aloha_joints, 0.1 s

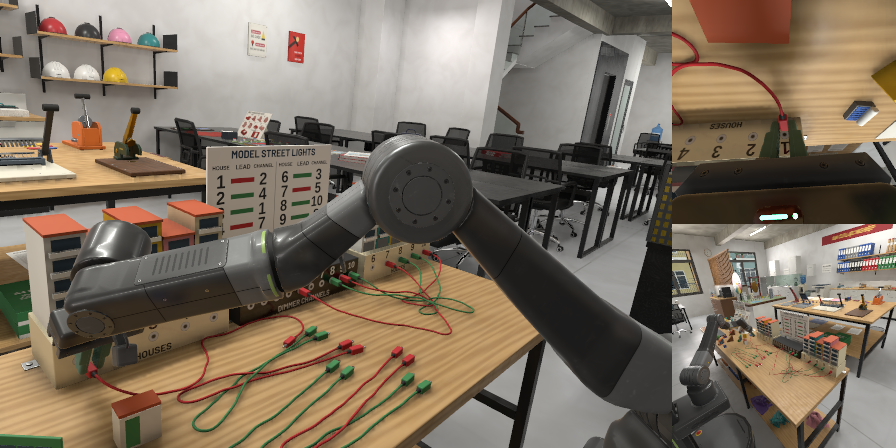R joints -45 64 43 -26 54 56, 709 462 64, 50 0 -87, -2 100 -1, 12. Torso joints 323. Base. Camera 49 663 466, 66 -71 -26, -71 -70 8
[-0.790, 1.120, 0.744, -0.447, 0.940, 0.974, 0.11, 0.323, 0.000, 0.000, 0.000]

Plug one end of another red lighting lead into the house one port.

[-0.779, 1.153, 0.707, -0.442, 0.936, 0.973, 0.00, 0.323, 0.000, 0.000, 0.000]
